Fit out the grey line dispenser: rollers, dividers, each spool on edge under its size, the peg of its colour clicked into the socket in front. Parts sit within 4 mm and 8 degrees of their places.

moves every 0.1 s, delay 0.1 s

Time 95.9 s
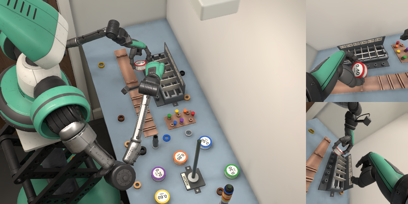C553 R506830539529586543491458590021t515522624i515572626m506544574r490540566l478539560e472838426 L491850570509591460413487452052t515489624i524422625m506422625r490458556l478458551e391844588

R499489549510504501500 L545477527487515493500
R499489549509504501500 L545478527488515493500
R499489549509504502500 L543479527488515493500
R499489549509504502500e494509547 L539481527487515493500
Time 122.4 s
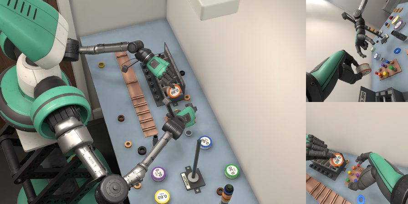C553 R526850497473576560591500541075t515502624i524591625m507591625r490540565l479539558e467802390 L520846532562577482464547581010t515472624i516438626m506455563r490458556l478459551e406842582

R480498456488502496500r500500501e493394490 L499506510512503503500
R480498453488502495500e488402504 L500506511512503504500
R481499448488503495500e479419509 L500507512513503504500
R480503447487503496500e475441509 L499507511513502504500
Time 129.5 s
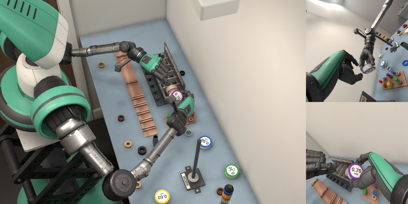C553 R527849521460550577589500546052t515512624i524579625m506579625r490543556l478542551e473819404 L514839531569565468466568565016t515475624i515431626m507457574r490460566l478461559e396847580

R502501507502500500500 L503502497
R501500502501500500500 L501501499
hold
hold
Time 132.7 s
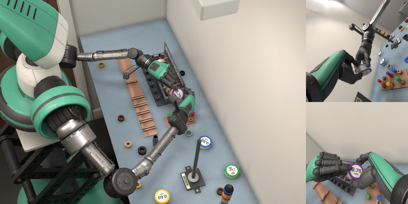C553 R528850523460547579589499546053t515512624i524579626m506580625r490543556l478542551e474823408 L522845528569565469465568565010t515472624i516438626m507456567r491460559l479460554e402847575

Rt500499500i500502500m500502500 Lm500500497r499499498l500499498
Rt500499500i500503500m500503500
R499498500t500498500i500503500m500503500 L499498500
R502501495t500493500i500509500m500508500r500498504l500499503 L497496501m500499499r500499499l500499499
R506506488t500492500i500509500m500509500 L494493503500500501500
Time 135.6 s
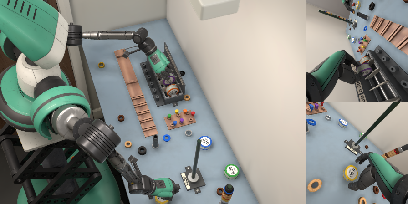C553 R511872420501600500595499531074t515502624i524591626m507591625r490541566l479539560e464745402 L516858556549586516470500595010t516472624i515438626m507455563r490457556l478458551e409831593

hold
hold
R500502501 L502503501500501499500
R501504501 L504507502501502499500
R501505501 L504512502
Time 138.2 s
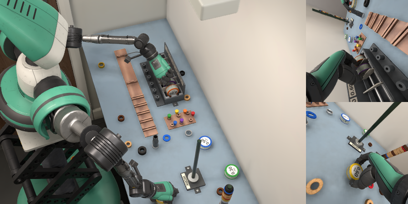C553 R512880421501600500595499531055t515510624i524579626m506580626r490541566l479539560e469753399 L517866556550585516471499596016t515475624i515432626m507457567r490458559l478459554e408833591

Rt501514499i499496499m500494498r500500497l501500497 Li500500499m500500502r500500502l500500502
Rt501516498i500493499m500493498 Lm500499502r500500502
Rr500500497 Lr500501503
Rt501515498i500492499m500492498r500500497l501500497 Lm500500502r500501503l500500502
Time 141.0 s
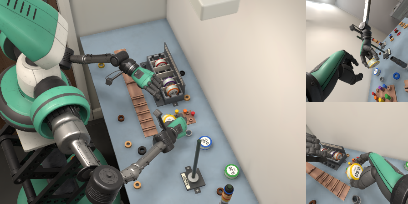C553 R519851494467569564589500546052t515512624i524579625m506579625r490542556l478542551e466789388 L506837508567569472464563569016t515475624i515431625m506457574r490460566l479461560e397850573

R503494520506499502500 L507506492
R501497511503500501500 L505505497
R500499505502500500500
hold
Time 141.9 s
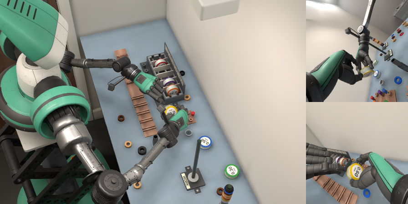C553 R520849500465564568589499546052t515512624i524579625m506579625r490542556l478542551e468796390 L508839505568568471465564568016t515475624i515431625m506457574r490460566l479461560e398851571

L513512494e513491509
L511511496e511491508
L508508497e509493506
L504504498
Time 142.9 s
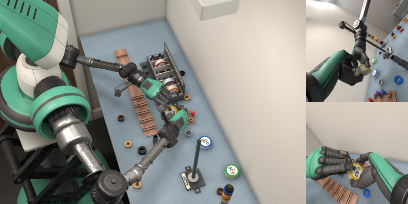C553 R520849499465564568589499546052t515512624i524579625m506579625r490542556l478542551e468796389 L514845503568568472465563569021t515479624i516428625m506457574r490460566l479461560e404847575

Lt500494500
Lt500495500i500504500
Lt500501500
Li500504500
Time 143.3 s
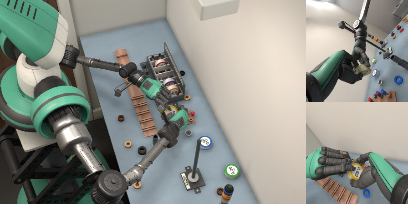C553 R520849499465564568589499546052t514512624i524579625m506579625r490542556l478542551e468796389 L514845503568568472465563569014t515473625i516432625m506457574r490460566l479461560e404847575

Li500504500
Li500504500
Li500504500
Li500504500
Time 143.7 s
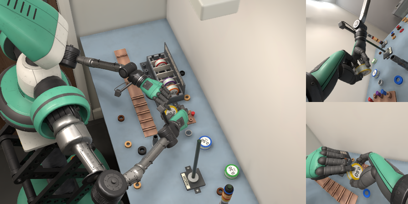C553 R520849499465564568589499546052t514512624i524579625m506579625r490542556l478542551e468796389 L514845503568568472465563569013t515475625i516437625m506457574r490460566l479461560e404847575

Li500505500
Lt500495499i500503499
Lt501490498i501506498m500499498r500500498l500500498
Lt501486497i502510496m501500497r500500497l501500497
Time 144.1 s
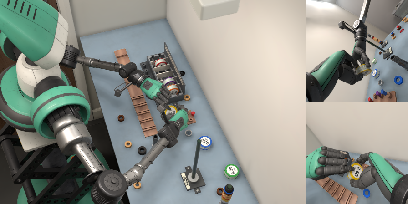C553 R520849499465564568589499546052t514512624i524579625m506579625r490542556l478542551e468796389 L514845503568568472465563569012t515475625i516439626m506457574r490460566l479461559e404847575

hold
Li501511496m500500497r500500497l501499497
Lm500500497r500500497
Lm500500497l500500498
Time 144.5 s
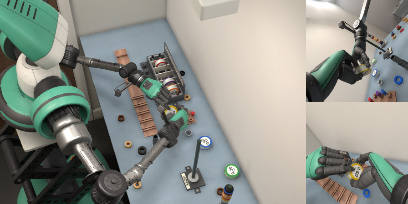C553 R520849499465564568589499546052t514512624i524579625m506579625r490542556l478542551e468796389 L514845503568568472465563569010t515473624i516439625m506456570r490460562l479460555e404847575

Lm500500497r500500497l500500498
R500500500t501512499i499495500m501494499
R500501500t500504500i500498500m500498500 L500500500m500500497r500500497l500499498
Rt500499500i500501500m500501500 L500501500
Rt500499500i500501500m499501500 Lm500500497r499499498l500499498
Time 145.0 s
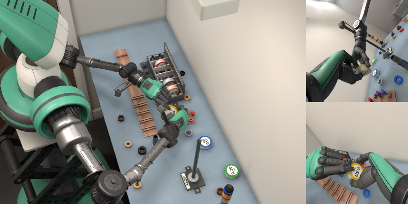C553 R520849499465564568589499546053t515512624i524579625m506580626r490542556l478542551e468796390 L514845503567568472465563569010t515473624i516439625m507456566r491460558l479460553e404847575

Rt500498500i500502500m500502500
Rt500498500i500502500m500502500 L500499500
R500499499t500495500i500506500m500506500r500499501l500499501 L499497501m500499498r500499499l500499499
R504501492t500492500i500510500m500510500r500497503 L495493503501500501500
R508502484499500500500r500498506l500499504 L492490508
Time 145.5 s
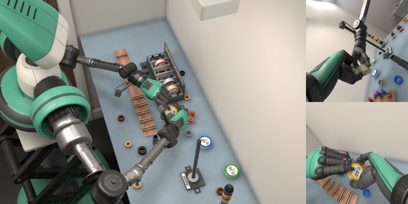C553 R520849499465564568589499546062t514507624i524584625m506584626r490542557l478541551e468795389 L514845503567568472465563569011t515473624i516439625m507456563r490459557l478458551e404847575

R510496481495501498500t500496500l500499504 L493489518504502502500t500487497r500498499
R511489483491502496500l501499506 L497491528508503504500
R513490490486502494500r500500502 L501491538511503506500
R516498494483502494500r500500502l500500503 L502493543512503507500
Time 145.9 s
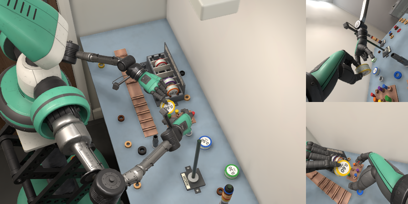C553 R524848493468569564589499545074t514502624i524591625m506591626r490540562l478540555e467790388 L512842509565572475464558573011t515473624i515439625m507455562r490457556l478458551e404844580

R520505496482503493500r500500502l500500502 L502495545512504507500
R522510495482504492500r500500502e507528509 L502497544512505507500
R523513495482504492500r500500502 L502498544513504507500
R524515495482503492500 L502499545513504507500
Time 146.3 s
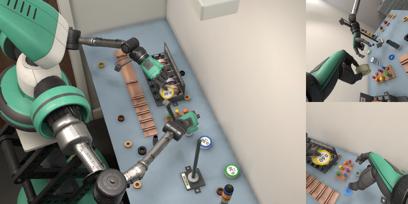C553 R533850490479587545591501541075t514502624i524591625m506591626r490540565l478539559e470800392 L512840529555582486464539585011t514473624i515439625m507455562r490457556l478458551e407832594

R524515496482503492500 L502501545513504507500
R524517496481503492500 L502504545513504507500
R524518496481503492500 L502508543512504507500
R524517496482503492500 L502513542512503507500
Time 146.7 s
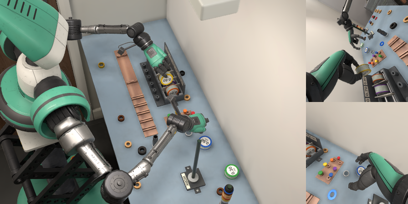C553 R542856487488596525593501537075t514502624i524591625m506591626r490540566l478539559e473808397 L512841546548588497465522591011t514473624i515439625m507455562r490457556l478458551e409826598

R523517496482503492500 L501520537511503506500
R522518496482502492500 L501525531509503505500
R520519497483502493500 L501526523507502504500
R517519497486502494500 L502523516505501503500
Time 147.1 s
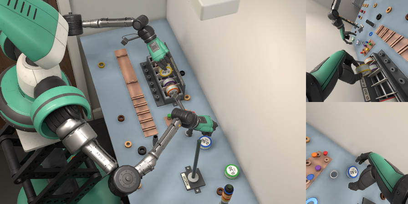C553 R552864485499600501595500533075t514502624i524591625m506591626r490540566l478539559e478816407 L513848561540591508468506595011t514473624i515439625m507455562r490457556l478458551e409822600

R511518498491501496500 L502518509
R506517499495501498500 L502513504
R502511500 L501507501501500500500
L501503500
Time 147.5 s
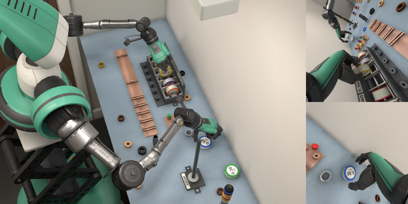C553 R558872483505599487595500530075t514502624i524591625m506591626r490540566l478539559e480821414 L513857566538592511469501595011t514473624i515439625m507455562r490457556l478458551e410823599

hold
hold
hold
R499502499 L501504499500499499500
R499504499 L502509498
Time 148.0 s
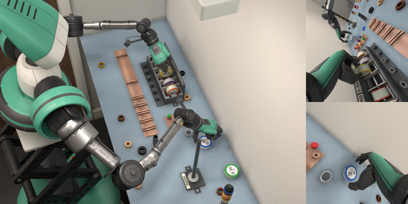C553 R558872483505599487595499530075t514502624i524591625m506591626r490540566l478539559e480821414 L514857566538592512469500595011t514473624i515439625m507455562r490457556l478458551e410823599

R499505499501499499500 L502514498
R499506500 L501515500t502488497i502511497
R499510500 L500515500
R500514500 L499512500
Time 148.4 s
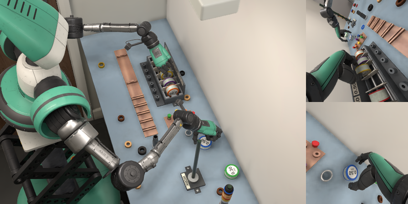C553 R557875483506599488595498531075t514502624i524591625m506591626r490540566l478539559e479822413 L514863566538592512469501595011t515473624i516439625m507455562r490457556l478458551e410826598

R500515500 L500509500
R500512500 L500505500
R499507500
L499500500
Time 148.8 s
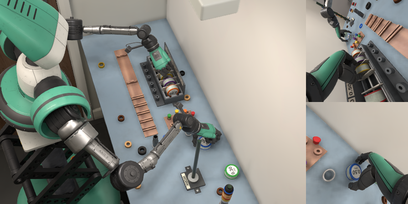C553 R557880483506599487595498531075t514502624i524591625m506591626r490540566l478539559e479823414 L514866566538592512469500595011t515473624i516439625m507455562r490457556l478458551e409826597

hold
L500500500
hold
Rt501506500i500495500m500495500 Lt501494499i501506499
Lt500501500i500501500
Ri500495500m500495500 Li500499500
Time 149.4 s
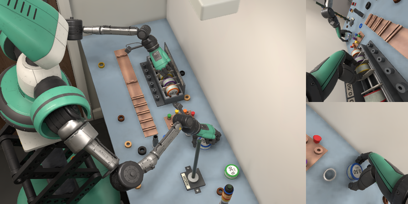C553 R557880483506599487595498531070t515504624i524589625m506589626r490540566l478539559e479823414 L514866566538592512469500595011t515473624i516438626m507455562r490457556l478458551e409826597

Rt500505500i500495500m500495500 Lt500502500i500499500
Rt500505500i500495500m500495500 Lt500502500i500498500
Rt500505500i500495500m500495500 Lt500503500i500497500
Rt500505500i500495500m500495500
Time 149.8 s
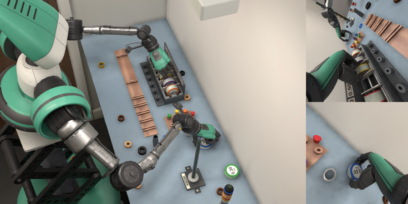C553 R557880483506599487595498531059t515510624i524583625m506584626r490540566l478539559e479823414 L514866566538592512469500595014t515475624i516437626m507455562r490457556l478458551e409826597

Rt500504500i500495500m500495500 Lt500500499i499496500m500501504r500501502l500501501
Rt499500500i499500500m500499500 Lt500498500
Rt500506500i499498500m500498499 Lt500498500
Rt501512499i499496500m500496499r500500497l501500498 Lr500500502l500500501
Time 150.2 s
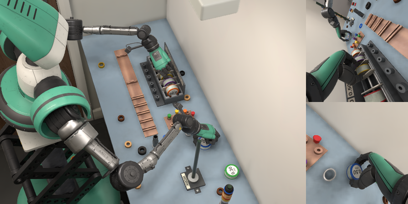C553 R557880483506599487595498531055t515511624i524581625m506580626r490540566l478539559e479823414 L514866566538592512469500595016t515476624i515432626m507456566r490458557l478459552e409826597

Rt501516498i500493499m500493498 Ll501500501
Rl501500497 Ll501500501
Rt501515498i499491499m500491498r500500497 Ll501500501
Rl500500498
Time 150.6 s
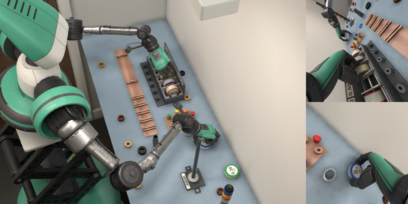C553 R557880483506599487595498531052t515513624i524580625m506580625r490540563l479539557e479823414 L514866566538592512469500595016t515475624i515432626m507456566r490458559l478459553e409826597

Rr500500497l500500498
Rr500500497l500500498
R500498500 L499499500
R500490500r500501497l500501498 L498494499
R500479501 L496487499m500500501r500501501l500501501
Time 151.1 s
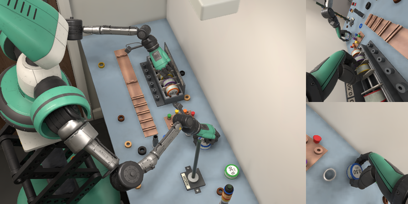C553 R557879483506599487595498531052t515513624i524580625m506580625r491540558l479540553e479823414 L514866566538592512469500595016t515475624i515432626m507456566r490458559l479459553e409826597

R499469504501500501500 L495479498499499500500m500501503r500500502l500502503
R496464510504499502500r499501499l500501498e506488498 L495474497497499500500m500502504r500500502
R493463522510498504500 L499468496494499499500m500502504r500500502l501502503
R489465533515498507500 L505462496491498498500m500500502r500500502l501501503
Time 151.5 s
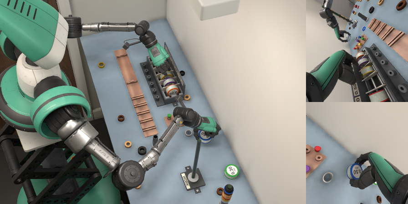C553 R556868486504599491595499532052t515513624i524580625m506580625r490541557l478541552e480820413 L513858565538592510468503595015t515475624i515432626m507458569r490458561l478461556e408825599

R487468540518497508500r500502499 L508460495488498498500m500500502l500500502
R487468541518497508500 L510459494487497499500r500500502
R487468541519497508500 L510459494487497499500m500500502l500500501
R487467541519497508500 L509458494488497498500r500500502l500500502
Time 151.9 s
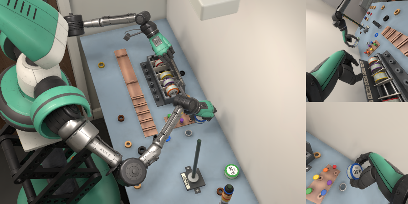C553 R550853505492598518593501536052t515513624i524580625m506580625r490543556l478541551e483820418 L517839562541591495464521591015t515475624i515432626m507458572r490458564l478461558e412822599

R487468541519497508500 L509459494488498498500r500501501
R487468541518497507500 L509459494488497498500m499499501r500501501
R487468541518497508500 L509460494487497498500e509491499
R486468541518497508500 L509460494487497498500r500501501
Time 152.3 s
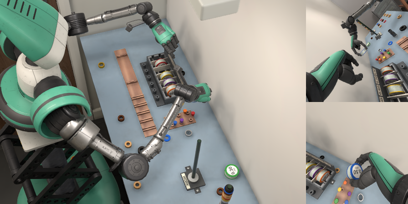C553 R545842520482590539592501540052t515513624i524580625m506580625r490543556l478541551e484822423 L520825559543589483462535586015t515475624i515432626m506458573r490459565l478461560e415820598

R487469541519498508500 L509461495488498498500m500499501
R487471540518498507500e503505520 L509464494489498498500
R488473536517498507500e503504519 L510475493491498498500m500499501
R489476531514498506500 L511487492493498499500m500499501
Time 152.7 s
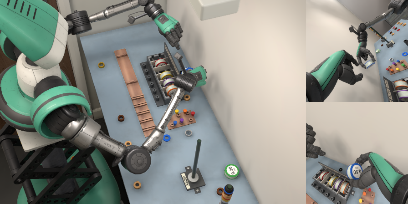C553 R539829537471576559590501543052t515513624i524580625m506580625r490543556l478541551e486825431 L524810557546584471460549578016t515475624i515431626m506457573r490460566l478461560e419816597

R492483523511498504500 L509500493
R495488516507499502500 L507504495
R498494508504500501500 L504505498
R499496503502500501500 L501503499
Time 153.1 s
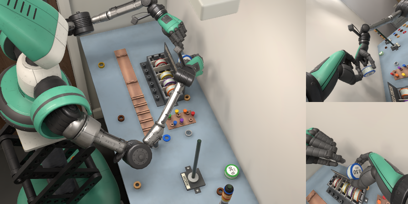C553 R536822546466565567589500545052t515513624i524580625m506580625r490543556l478541551e486826437 L528809554547582468460553575016t515475624i515431626m506456574r490460566l478461560e422816594

hold
hold
hold
R500500500 L502502499499500499500t500502500i500498499
L505505498t500504500i500496499
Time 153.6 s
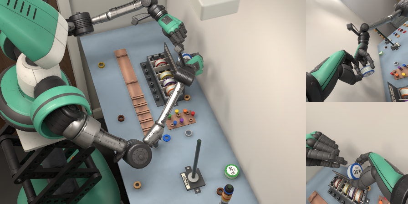C553 R536822547465564568589500545052t515513624i524580625m506580625r490543556l478541551e486826438 L528810554548582467460553575016t515475624i515431626m506456574r490460566l478461560e422816594

L506506498498501499500
L506506498t500502500
L507510496
L509514494
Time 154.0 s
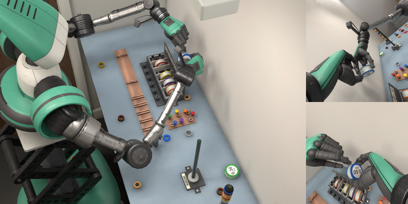C553 R536822547465564568589500545052t515513624i524580625m506580625r490543556l478541551e486826438 L530812553548581465461555574022t515479624i515428625m506456574r490460566l478461560e423817592

L508513494
Rt500515498i500492499m500493499 L506510495
L503505498
hold
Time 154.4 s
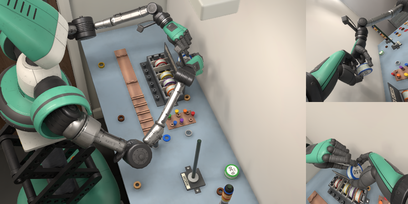C553 R536822547465564568589500545052t515513624i524580625m506580625r490543556l478541551e486826438 L533817551548581465461555574022t515479624i515428625m506456574r490460566l478461560e425818590

hold
hold
Lt500494500i500503500
hold
Li500503500
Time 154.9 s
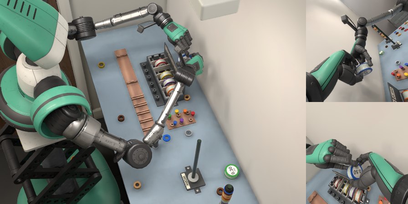C553 R536822547465564568589500545052t514513624i524580625m506580625r490543556l478541551e486826438 L533817551548581466461555574019t515476624i515429625m506456574r490460566l478461560e425818589

Lt500496500i500503500
Rt502515498 Lt500501500i500503500
Lt500501500i500504500
hold
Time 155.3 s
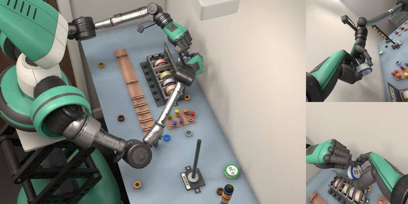C553 R536822547465564568589500545052t514513624i524579625m506580625r490543556l478541551e486826438 L533817551548581466461555574014t515474625i515432625m506456574r490460566l478461560e425818589

Li499504500
Li500504500
Li500504500
Li500504500
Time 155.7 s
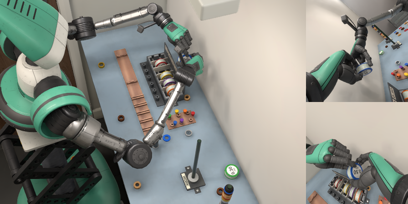C553 R536822547465564568589500545052t515513624i524579625m506580625r490543556l478541551e486826438 L533817551548581466461555574013t515474624i515436625m506456574r490460566l478461560e425818589

Li500504500
Lt500496499i500502499l501500499
Lt501491498i501506498m500500498r500500498l501499498
Lt501487497i501510497m500500497r500500497l501500497
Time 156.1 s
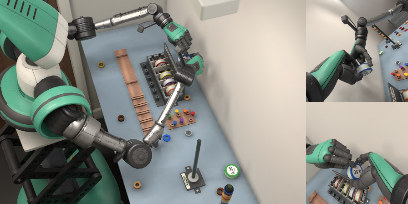C553 R536822547465564568589500545052t515513624i524579625m506580625r490543556l478541551e486826438 L533817551548581466461555574012t515474624i515438625m506456574r490460566l479461560e425818589

Li502510497
Li502511497m500500497r500500497l500500497
Rt503516499 Lm500500497r500500497
Lm500500497l501499498
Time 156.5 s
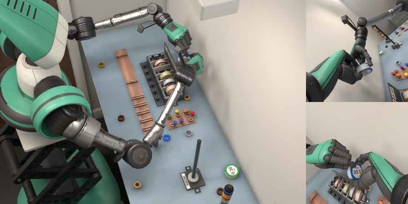C553 R536822547465564568589500545052t515513624i524579625m506580625r490543556l478541551e486826438 L533817551548581466461555574010t515473624i516438625m506456571r490460562l479461556e425818589

Lm500500497r500500497l501499498
hold
Rt501512499i499495500m500495499 Lm500500497r500499497l500500498
R499500500t500504500i500498500m500498500 L500501500
R499501500t500499500i500501500m500501500 Lm500500497l500500498
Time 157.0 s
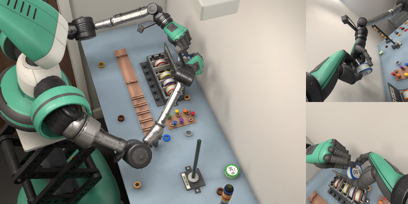C553 R536822547465564568589500545052t516512625i524580625m506580625r490543556l478541551e486826438 L533817551548581466461555574010t515473624i516439625m506456567r491459558l479460553e425818589

Rt500499500i500501500m500501500 Lm500500497r499499498
Rt500498500i500502500m500502500
R500499500t500498500i500502500m500502500
R501499499t500495500i500505500m500506500r500499501l500499501 L499498500m500499499r500498499l500499499
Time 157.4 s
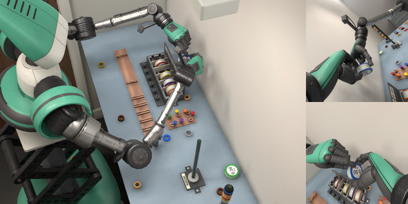C553 R536822547465564568589500545056t516511625i524581625m506581626r490543556l478541551e486826438 L533818551548581466461555574010t515473624i516439625m507456564r490459556l479460552e425818589

R504501491t500492500i500509500m500510500r500499502l501498503 L498496501
R509505481500501500500m500508500r500498506l500498505 L496494502
R514510470498505500500i499505500r500499504 L494495504501500500500
R516514464497509501500r500497504 L492498506503501500500
